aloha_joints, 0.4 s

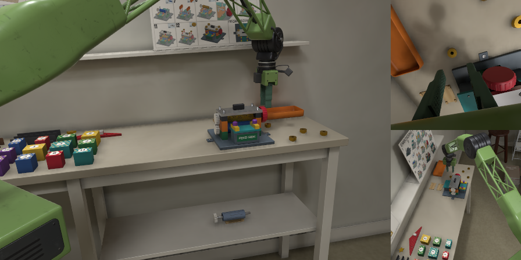R joints 6 59 69 0 53 45, 1062 -99 88, -1 0 -100, -77 -64 0, 40. Torso joints 681. Base. Camera -22 -498 382, 79 53 -32, 54 -84 -5
[0.099, 1.032, 1.197, 0.002, 0.920, 0.780, 0.39, 0.681, 0.000, 0.000, 0.000]

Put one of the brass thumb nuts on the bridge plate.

[0.101, 1.093, 1.159, 0.002, 0.891, 0.782, 0.39, 0.681, 0.000, 0.000, 0.000]
